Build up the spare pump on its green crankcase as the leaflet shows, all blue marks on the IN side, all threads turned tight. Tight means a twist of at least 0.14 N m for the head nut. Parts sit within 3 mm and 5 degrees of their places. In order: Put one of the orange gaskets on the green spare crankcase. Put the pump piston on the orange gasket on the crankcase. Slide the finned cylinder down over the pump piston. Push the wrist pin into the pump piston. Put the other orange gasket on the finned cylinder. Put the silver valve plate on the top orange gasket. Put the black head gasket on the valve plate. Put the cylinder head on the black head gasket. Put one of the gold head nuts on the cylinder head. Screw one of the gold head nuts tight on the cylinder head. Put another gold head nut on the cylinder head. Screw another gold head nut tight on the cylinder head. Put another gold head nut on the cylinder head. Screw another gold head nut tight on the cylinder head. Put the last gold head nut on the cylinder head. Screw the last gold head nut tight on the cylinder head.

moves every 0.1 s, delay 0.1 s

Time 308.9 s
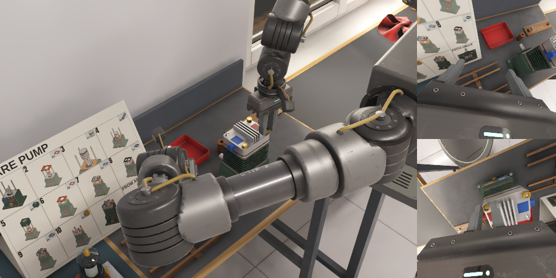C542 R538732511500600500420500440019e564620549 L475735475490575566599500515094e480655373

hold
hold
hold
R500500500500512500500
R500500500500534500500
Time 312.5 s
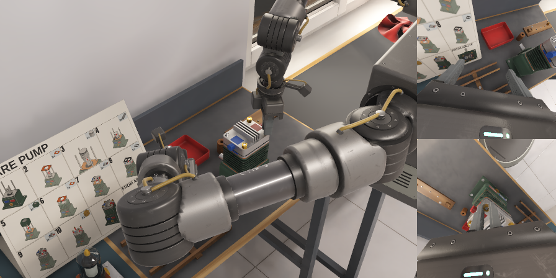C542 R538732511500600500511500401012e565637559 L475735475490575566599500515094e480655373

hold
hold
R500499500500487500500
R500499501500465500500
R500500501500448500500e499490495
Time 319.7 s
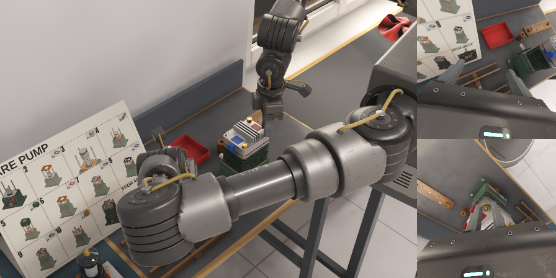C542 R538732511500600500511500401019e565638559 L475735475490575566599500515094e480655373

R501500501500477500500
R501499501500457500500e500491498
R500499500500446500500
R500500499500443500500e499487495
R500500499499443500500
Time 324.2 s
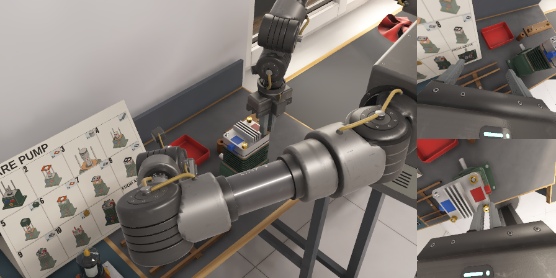C542 R538732512500600500587500549012e565635558 L475735476490575566599500515094e480655373

R500500499499558500500
R500500498499557500500e500500500
R500500499500558500500e499497498
R500500499500558500500
R500500499500556500500e500499500
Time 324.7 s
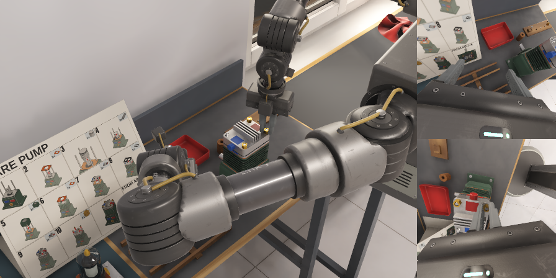C542 R538732512500600500588500453012e565637559 L475735476490575566599500515094e480655373

R500500499500547500500e500493499
R500500499500536500500
R500500499500526500500
R500500499500519500500
R500500499499511500500
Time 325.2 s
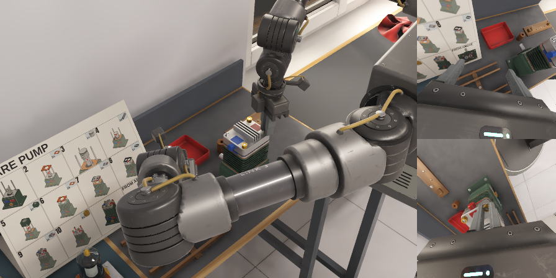C542 R538732511500600500540500408012e565637559 L475735475490575566599500515094e480655373

hold
hold
R500500499500501501510
R500500499500501501508
hold
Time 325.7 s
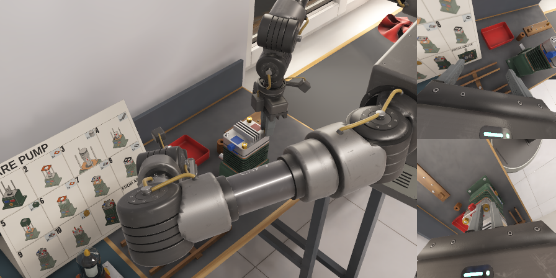C542 R538732511500600500534500406016e565638559 L475735475490575566599500515094e480655373

hold
hold
hold
R501488501
R504478505500497500500
R513484520500486500500
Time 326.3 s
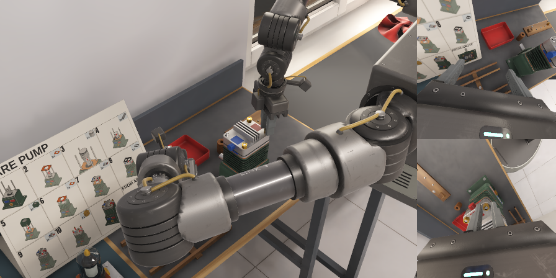C542 R538730511499600500534500406020e565637560 L475735475490575566599500515094e480655373

R523500536500473500500e524491532
R525513548500467501500
R522520551500467501500
R517525549500469500500
R513527548500470500500
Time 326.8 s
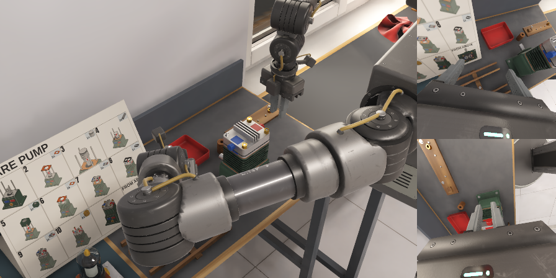C542 R548733531498600499573501431020e577635575 L475735476490575566599500515094e480655373

R510528548500472500500
R509529548500474500500e525514522
R507528548501475500500e521513517
R505529549501476500500e519513515
R502529548500478500500
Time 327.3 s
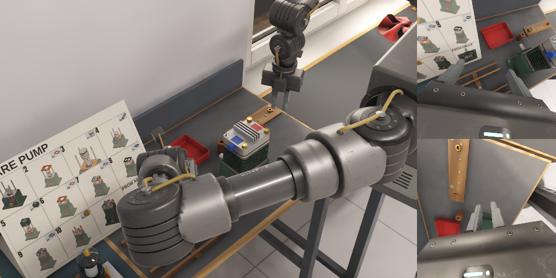C542 R552747556499600499596500472020e590642588 L475735475490575566599500515094e480655373

R501530548500479500500e517522512 Le500499502
R500531548501480500500e513525508
R500531547501483500500
R498532545501489501500e506525502
R498532540e506530501
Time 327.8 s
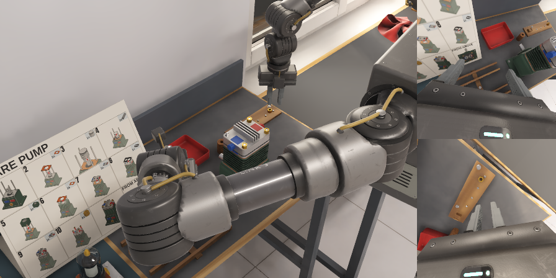C542 R551763580500600499600500504020e597653593 L475735476490575566599500515094e480655373

R498528528501499500500
R498520515
R498510504
R500503501
hold
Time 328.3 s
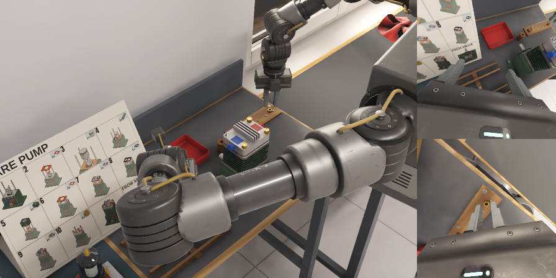C542 R550773590500600500600500507020e597663592 L475735476490575566599500515094e480655373

hold
hold
R500507499500501500500
R500513499
R500514499500501500500
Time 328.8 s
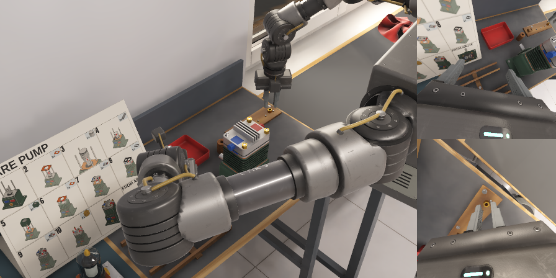C542 R550775590500600500600500506020e597664591 L475735475490575566599500515094e480655373

R500510500
R500506500
hold
R500500500
R500500500500500500489
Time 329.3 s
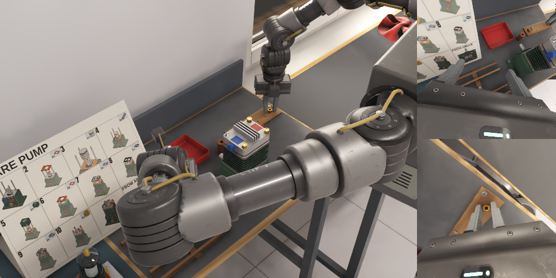C542 R550779590500600500600500505020e596668590 L475735475490575566599500515094e480655373

hold
R500500500
hold
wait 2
R502490497
R504480493
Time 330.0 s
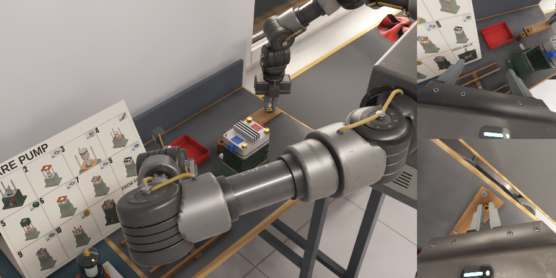C542 R550779590500600500600500505012e596668590 L475735475490575566599500515094e480655373

R510470482500500499500
R518467470501499498500
R523466462501494497500
R524467459501487497500e503473504
R524469458500477496500e496474500
